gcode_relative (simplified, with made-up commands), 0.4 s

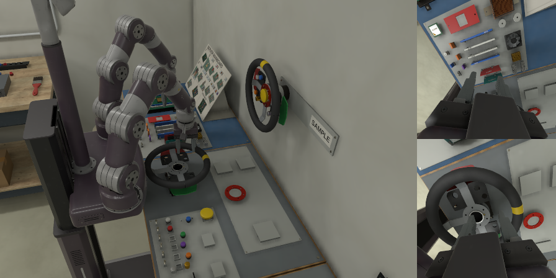R 337 93 1024, 0 2 -100, 99 -13 -1, 52. L 333 393 1063, 1 0 -100, 87 -50 1, 46. Base. Camera 93 -1014 1951, 23 76 -61, 96 -28 2

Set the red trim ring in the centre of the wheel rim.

T1 G91 G1 X83.9 Y-79.5 Z-2.6 A-0.3 B-0.3 C-15.4 S51.8
T2 G91 G1 X0.3 Y0.0 Z-0.1
